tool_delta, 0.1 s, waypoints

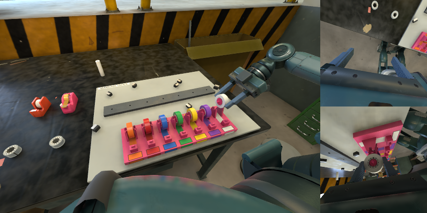R 237 307 346, -68 71 -21, 30 0 -95, 50. L -409 105 35, 0 100 0, 93 0 37, 110. Base. Head -22 45. Camera 418, 0 70 71, 100 0 0

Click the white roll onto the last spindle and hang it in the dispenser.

R504500505500501500490 L500500500 B500500500 E501500
